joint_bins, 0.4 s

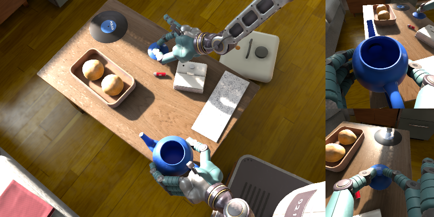R joints 48 75 16 86 151 31 -122, 849 -463 578, 80 1 -60, 4 -100 3, 17, tips 0 -25 232, 37 138 227, 0 21 234, -37 138 227. L joints 61 107 31 122 -23 -65 -2, 571 -37 582, 77 -30 -57, -36 -93 0, 147, tips 0 90 231, 37 -80 234, 0 -85 234, -37 -74 235. Torso joints 66. Camera 459 158 1727, 20 -29 -93, -89 -44 -5

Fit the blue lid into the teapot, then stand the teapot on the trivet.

129 91 131 167 133 128 125 3 128 128 128 128 128 128 128 128 128 128 128 128 110 122 134 138 144 136 115 167 128 128 128 128 128 128 128 128 128 128 128 128 129
